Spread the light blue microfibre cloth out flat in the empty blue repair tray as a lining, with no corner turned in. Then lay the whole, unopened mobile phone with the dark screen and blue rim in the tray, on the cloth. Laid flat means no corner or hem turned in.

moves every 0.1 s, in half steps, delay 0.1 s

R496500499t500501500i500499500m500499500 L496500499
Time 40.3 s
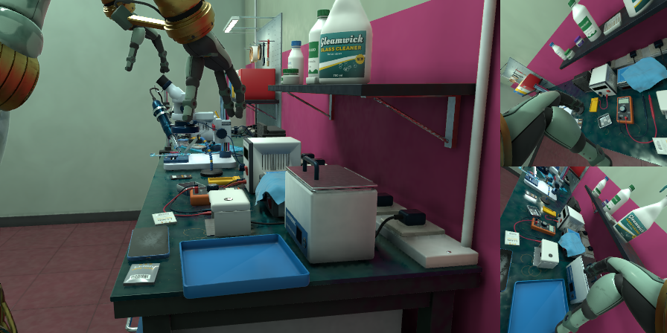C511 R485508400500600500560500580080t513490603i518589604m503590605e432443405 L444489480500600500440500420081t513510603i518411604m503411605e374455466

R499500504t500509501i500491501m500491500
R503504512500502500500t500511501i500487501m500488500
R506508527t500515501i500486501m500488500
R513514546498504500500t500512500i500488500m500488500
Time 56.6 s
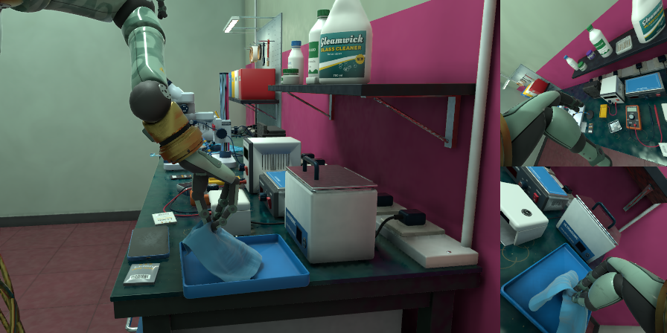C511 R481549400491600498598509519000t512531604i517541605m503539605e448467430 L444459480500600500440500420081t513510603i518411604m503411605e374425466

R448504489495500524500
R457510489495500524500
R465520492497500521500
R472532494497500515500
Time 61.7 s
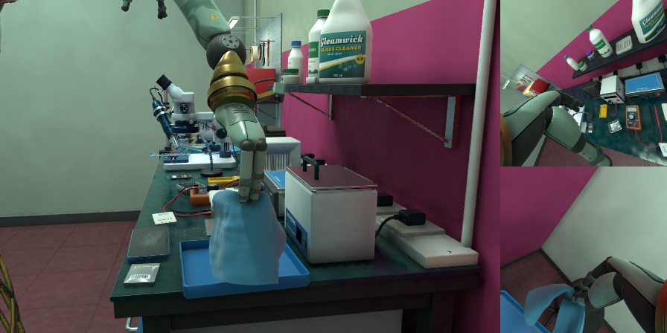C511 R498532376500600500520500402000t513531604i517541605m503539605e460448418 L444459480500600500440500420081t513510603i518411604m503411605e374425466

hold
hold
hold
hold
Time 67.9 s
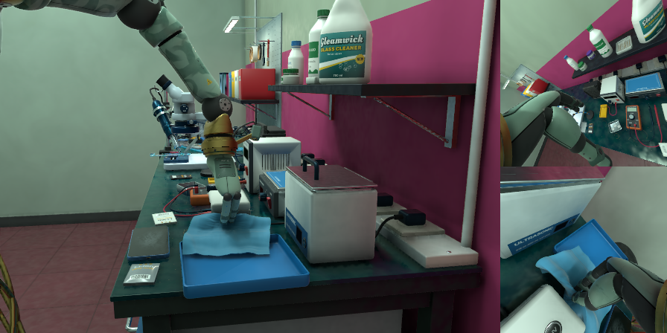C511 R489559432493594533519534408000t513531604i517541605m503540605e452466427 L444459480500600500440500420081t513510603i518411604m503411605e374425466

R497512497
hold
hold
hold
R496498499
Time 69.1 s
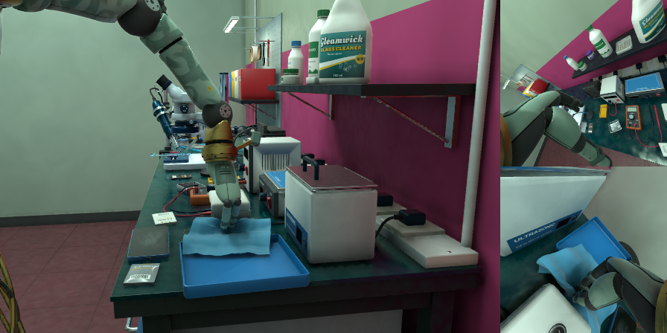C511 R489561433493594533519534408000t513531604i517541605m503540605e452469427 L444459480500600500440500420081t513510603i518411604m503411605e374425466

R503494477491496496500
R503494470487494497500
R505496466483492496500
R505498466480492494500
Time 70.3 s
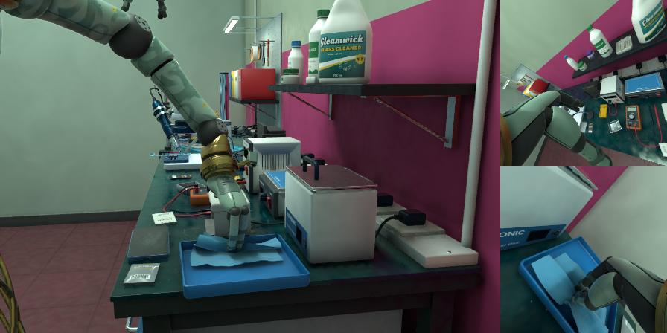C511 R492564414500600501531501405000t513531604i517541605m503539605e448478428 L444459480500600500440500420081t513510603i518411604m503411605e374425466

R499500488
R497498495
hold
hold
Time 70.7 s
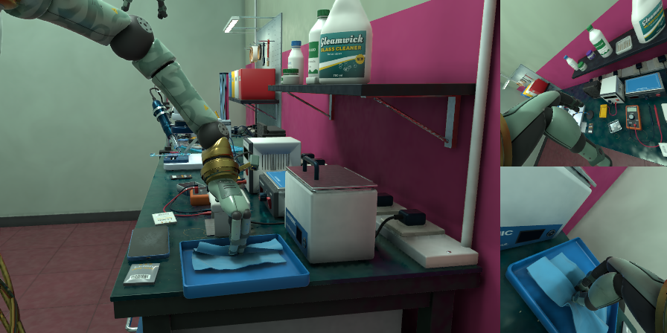C511 R493565411500600500531500405000t513531604i517541605m503539605e449479428 L444459480500600500440500420081t513510603i518411604m503411605e374425466

R498502492
R500504484
R500502475
R501500469500502500500
R501500467
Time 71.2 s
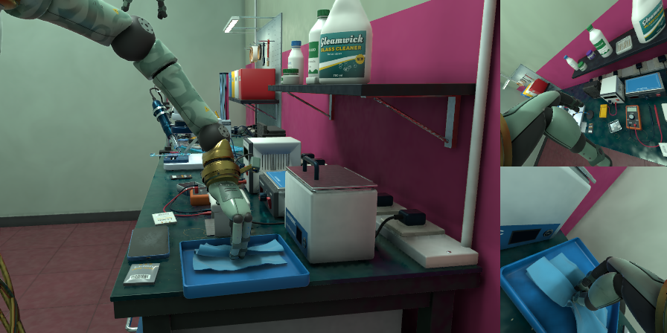C511 R494565407500600500531500405000t512531604i517541605m503540605e450479427 L444459480500600500440500420081t513510603i518411604m503411605e374425466

R501500469
R502500473500502500500
R501498477
R499498486
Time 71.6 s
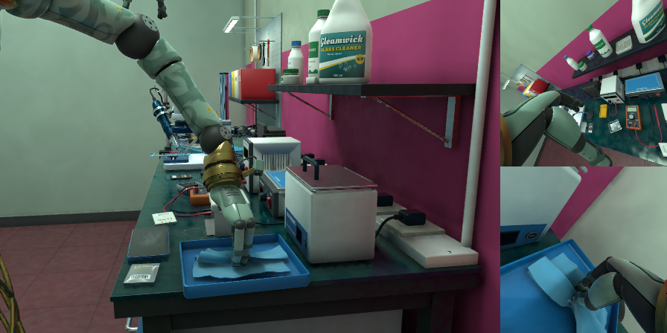C511 R495565401499600500530500405000t512531604i517541605m503540605e452478425 L444459480500600500440500420081t513510603i518411604m503411605e374425466

R497500495
hold
hold
R496490501
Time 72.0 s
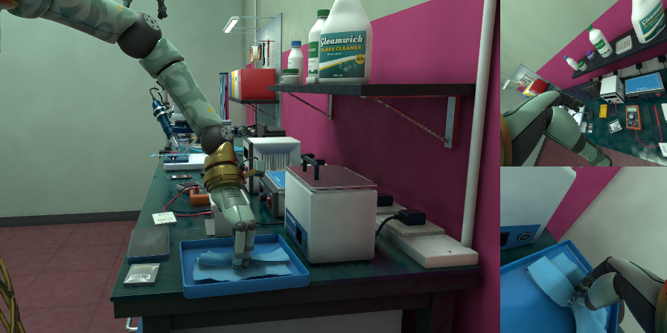C511 R495565400499600500530500404000t513531604i517541605m503540605e453478425 L444460480500600500440500420081t513510603i518411604m503411605e374425466

R495482505500502498500
R494472510
R495464513500502500500
R493468522500504500500
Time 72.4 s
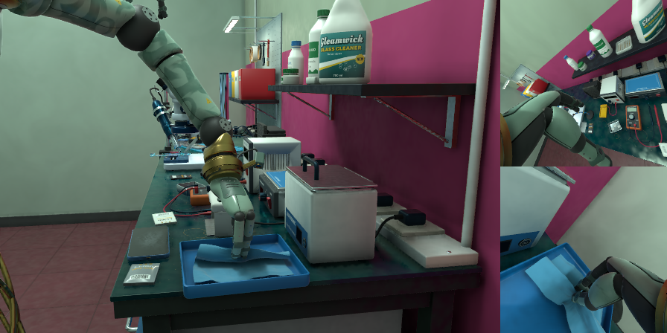C511 R494560402500600500528500404000t513531604i517541605m503540605e451473427 L444459480500600500440500420081t513510603i518411604m503411605e374425466

R491478531500504500500
R490488535500504500500
R490494537
R490504535500502500500
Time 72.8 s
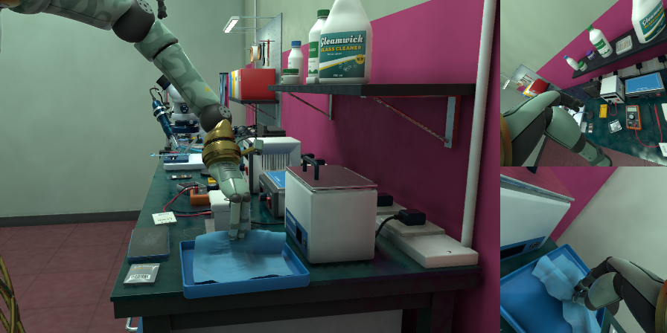C511 R493557409500600500526500403000t513531604i517541605m503540605e449472429 L444459480500600500441500420081t513510603i518411604m503411605e374425466

R491510531
R492514518502502500500
R494514508
R495510503
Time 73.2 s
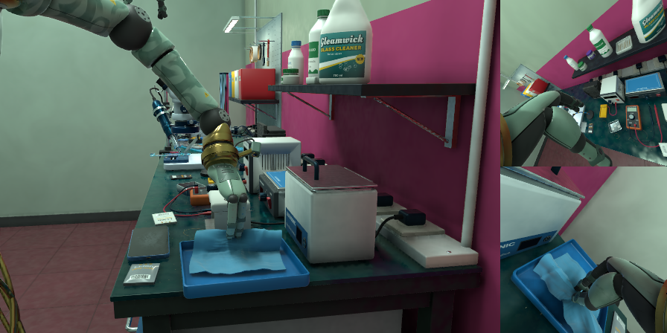C511 R492560415500600500524500403000t513531604i517541605m503540605e448475429 L444460480500600500441500420081t513510603i518411604m503411605e374425466

R496502499500500500500
hold
hold
R499498496
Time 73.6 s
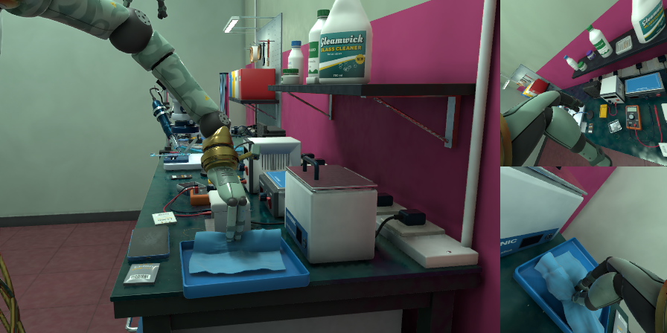C511 R492560415500600500524500403000t513531604i517541605m503540605e448476429 L444459480500600500440500420081t513510603i518411604m503411605e374425466

R500498492500502500500t501507497i500496498m501501499
R500500490t500500499i501505500m500508500
R498500490500504500500t500499500i500508501
R498500490t500492501i500513500m500515501
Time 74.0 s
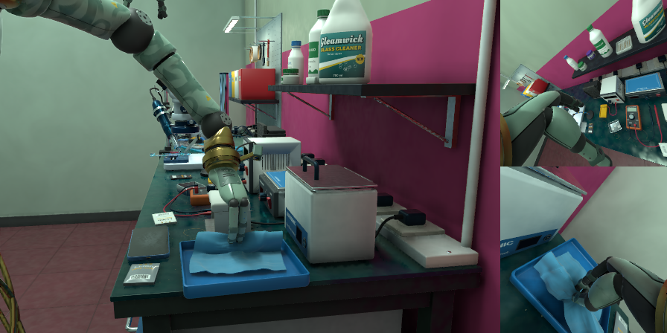C511 R492561413500600500523500403001t512531604i518545605m503545605e449476428 L444459480500600500440500420081t513510603i518411604m503411605e374425466

R498500492500502498500t500495501i500508500m500507501
R500500492498502498500t500490500i500510499m500510500
R500502490500502500500t500497500i500503500m500502500
R498502490500504500500t500492500i500508500m500508500
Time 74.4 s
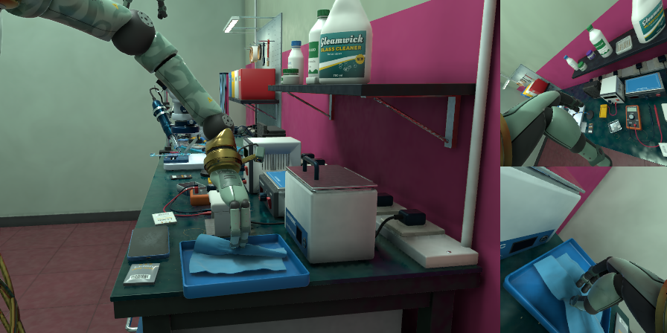C511 R493561412500600499521499402018t512524605i518555605m503555605e449477428 L444459480500600500440500420081t513510603i518411604m503411605e374425466

R498502492
R499508494
R497514497
R496514499
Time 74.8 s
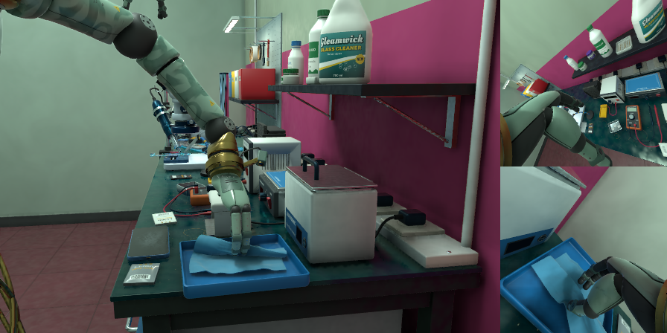C511 R493563411500600499520499402031t512518605i518561605m503561605e450479426 L444459480500600500440500420081t513510603i518411604m503411605e374425466

R496514499
R496512499
R496508499
R496504499
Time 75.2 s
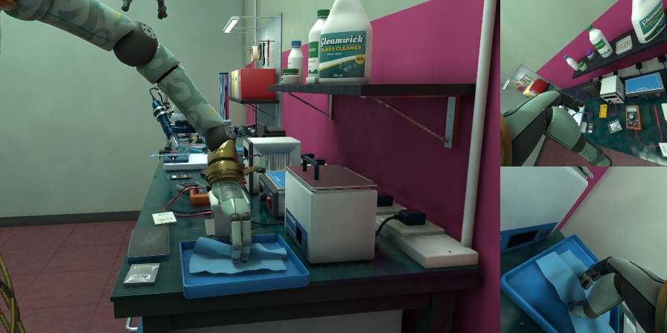C511 R493566411500600499520499402031t512518604i518561605m503561605e451482425 L444459480500600500440500420081t513510603i518411604m503411605e374425466

R495506497t501496500i500503500m500503500
R497506497t501495500m500504500
R499506494t500494500i500504500m500505500
Rt500491500i500504500m500506500
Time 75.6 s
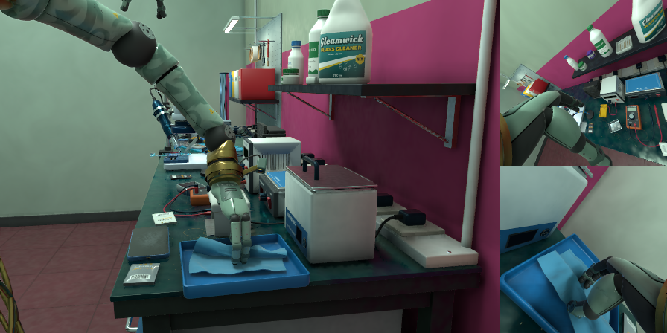C511 R493566410500600499520499402035t512516604i518564605m503564605e451482425 L444459480500600500440500420081t513510603i518411604m503411605e374425466

R497504495t501491500i500505500m500507500
R497504495t501489500i500506500m501508500
Rt501490500i500506500m501507500
R497504497t501489500i500508500m501508500
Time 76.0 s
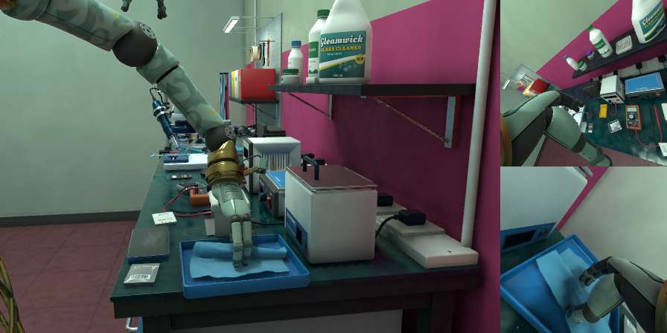C511 R494566410500600499520499402048t513509604i518569605m504571605e451482425 L444460480500600500440500420081t513510603i518411604m503411605e374425466

R497504495t501490500i500508500m500507500
R497504495t501491500i500508500m500508500
R497504495t500491499i500508499m499508500
R497504495
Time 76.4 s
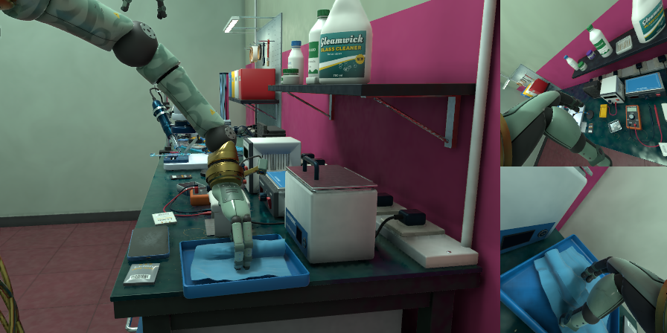C511 R494566409500600499520499402067t513498604i518578605m504578604e451482425 L444460480500600500440500420081t513510603i518411604m503411605e374425466

R497504495t500494499i500505500m499507500
R497504495i500500501
R497504495t500496500i500500501m500507501
R499504494500500500500
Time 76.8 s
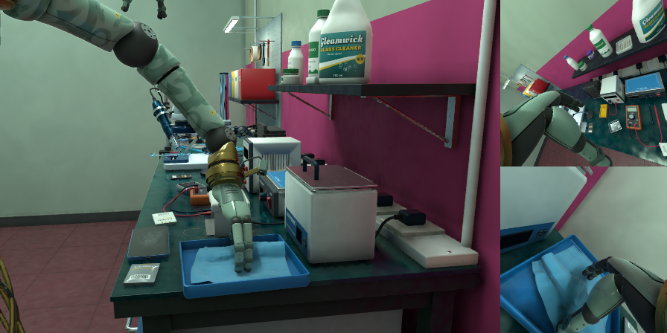C511 R494566408500600499520499402080t513491603i518583605m503586604e451482425 L444459480500600500440500420081t513510603i518411604m503411605e374425466

R499504494t500497499i500503500m500506500
R497504495500500500500m500504500
R497504495t500500499
Rt500502501i500501500m500500501
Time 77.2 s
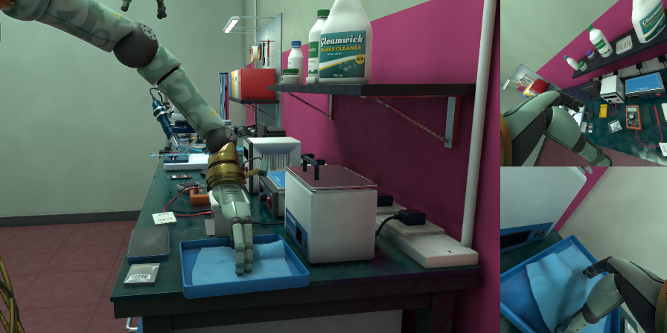C511 R494566408500600498520498402080t513489602i518586605m503590605e451482424 L444460480500600500440500420081t513510603i518411604m503411605e374425466

Rt500504501m500499501
Rt500505502m500498501
Rt501507502i500499500m500497501
R497504497t501508502
R497502497t501509502i500499500m500496501
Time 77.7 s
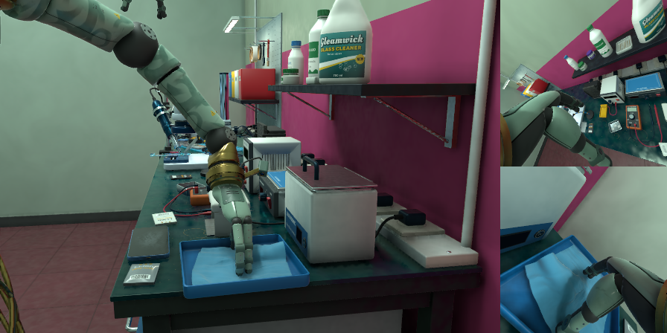C511 R494566407500600498520498402080t513491603i518586605m503590605e452482424 L444459480500600500440500420081t513510603i518411604m503411605e374425466

R498496498t501509502m500496501
R500488498500500498500t500505502i500498500m500496500
R508480498501496494500t500503501m500501500
R516476500502492489500t499505500i500496501m500501500
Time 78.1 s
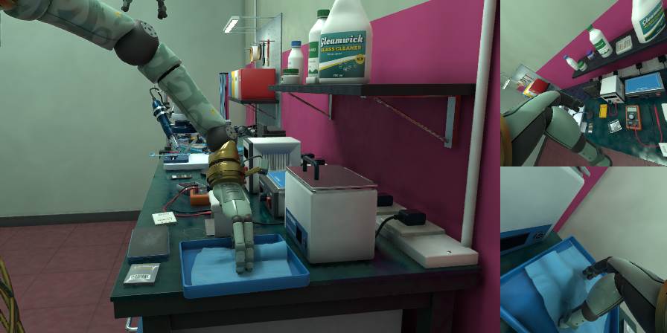C511 R495565407501600498520498402074t513498605i518584605m503585606e451480426 L445460480500600500440500420081t513510603i518411604m503411605e374425466

R525480500501488485500t500509500i500494501m500499500
R531488499501486485500t500502499i500492500m500492500
R533496499503486485500t500506499i500490500m500489500
R533500499503488485500t500500499i500491499m500489499
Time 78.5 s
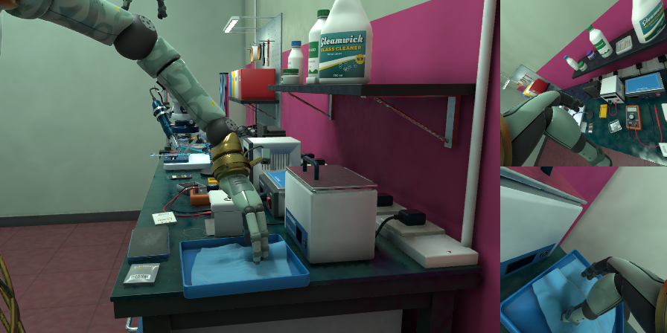C511 R502562408511599500529497404062t513504605i518577606m503582606e451479426 L444459480500600500441500420081t513510603i518411604m503411605e374425466

R524504499501492487500t500502500i500497500m500489500
R514506499502494491500t500503500i500497500m500495500
R504510499501496496500t499500500i500499500m500501500
R500510500t500504500i500496500m500501500
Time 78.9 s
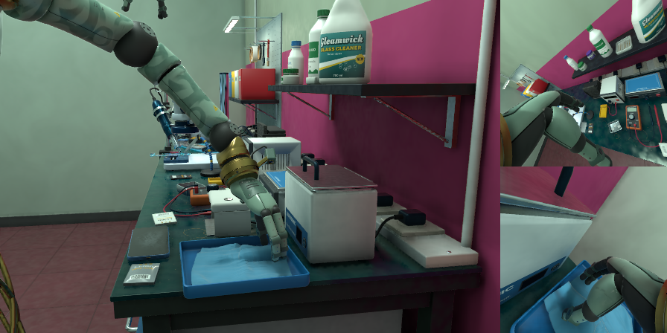C511 R507563408519598503534496406051t513507605i518571606m504571606e451483425 L444460480500600500440500420081t513510603i518411604m503411605e374425466

R498512498t500501500i500499500m500498500
R498512498t500502500i500499500m500497500
R496508499i500501500m500497500
R496506499i500499500m500501500
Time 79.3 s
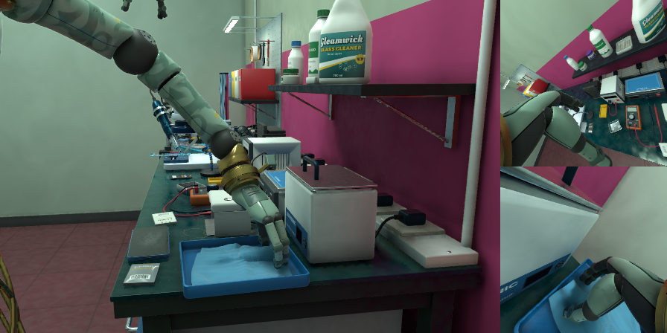C511 R508566408519598503535496406048t513509605i518569606m504571605e451485423 L444459480500600500440500420081t513510603i518411604m503411605e374425466

R496506501t500499500i500499500m500501500
Rt500497500i500503500m500503500
R495506503t499495500i500506500m500503500
R495506505i500505500
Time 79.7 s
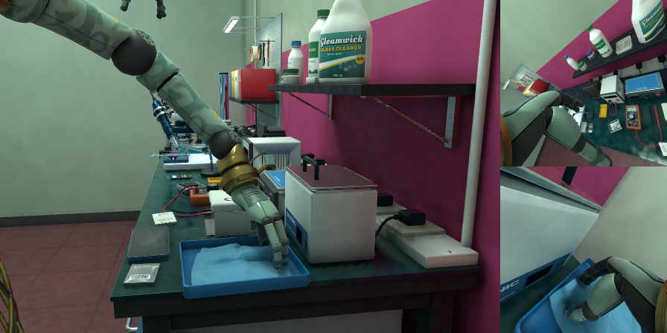C511 R508566408519598503534496406047t513510605i518569606m504571605e451485423 L444459480500600500440500420081t513510603i518411604m503411605e374425466

R495506505t499491500i500505500m500505500
R493506506t499490500
R493506506t499486499i500505500m500507500
R493508506i500503500m500503500
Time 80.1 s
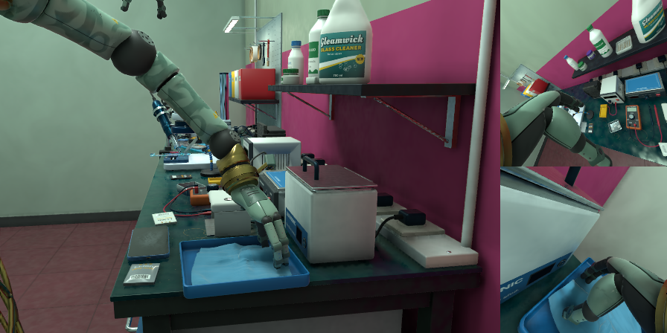C511 R507566409519598503534496406057t514506605i518575606m504576605e451486423 L444459480500600500440500420081t513510603i518411604m503411605e374426466

R493508506t498487498i500505500m500504500
R493506504m500503500
R494506501
Rt498494499m499503500
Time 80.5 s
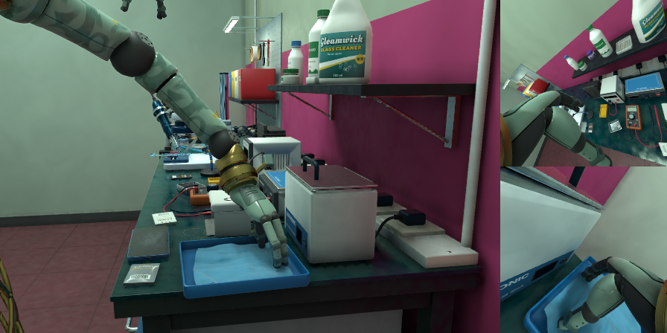C511 R507566411519598503534496406072t513495604i518581606m504579605e451486423 L444460480500600500441500420081t513510603i518411604m503411605e374426466

Rt498495499m499504500
Rt498496499
Rt498497499
R495506497500498498500t500502500i500499500m500499500
R494506493500496498500t500508501i500496500m500497500
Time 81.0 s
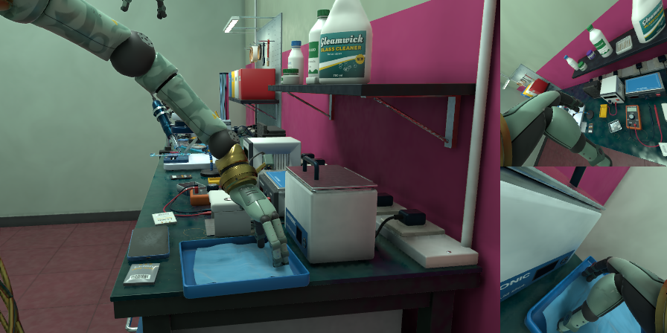C511 R507566411519598503535496406073t513495604i518581606m503580605e451486423 L444459480500600500441500420081t513510603i518411604m503411605e374426466

R496506491498496500500t500509502i500495501
R496506491498496500500t499508501i500497500m500497500
R496506491t499503501i500501500m500499501
Rt498501500i500503499 L499500496
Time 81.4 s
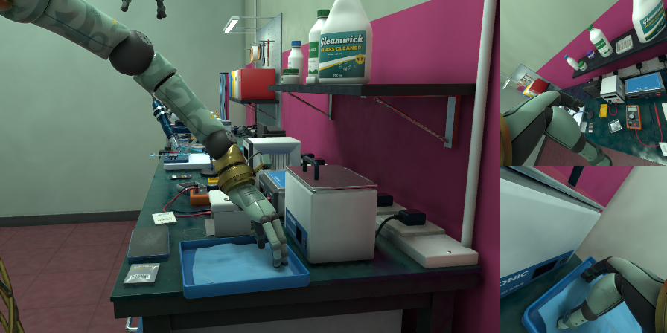C511 R507566410520598504538496407068t515496605i518577606m504577605e450485424 L444460480500600500441500420081t513510603i518411604m503411605e374425466

Rt498501500
hold
R497504497
R497496497t498503500
R495484495
